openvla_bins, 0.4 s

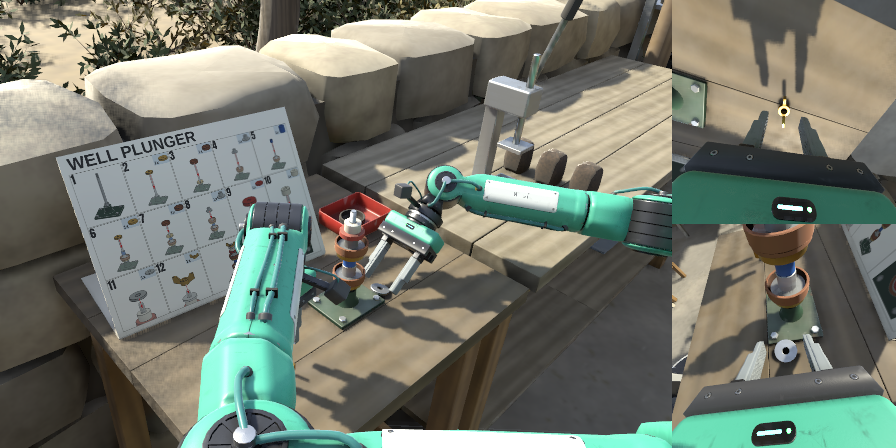R 85 101 1010, -57 81 -12, -70 -41 58, 56. L -84 182 827, -5 84 55, -60 41 -68, 45. Camera 654, 5 -84 -54

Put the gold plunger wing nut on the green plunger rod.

127 135 132 128 128 128 129 128 128 128 128 128 128 105
